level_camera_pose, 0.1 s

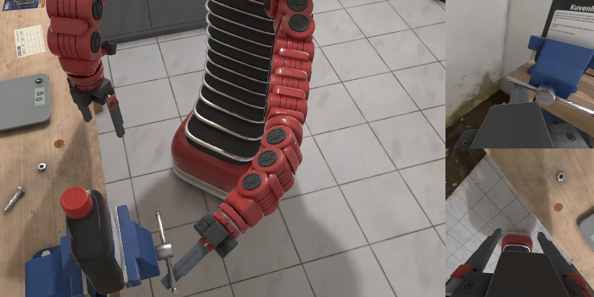R -266 740 622, 0 100 0, -88 0 48, 80. L -100 780 282, -72 21 -66, -69 -29 66, 0. Camera 1686, 0 80 60, 100 0 0
R434685406500600500412500548080 L475695321428521434431471566000

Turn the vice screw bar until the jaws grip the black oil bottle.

R434685406500600500413500548080 L476685320429520432429471565000
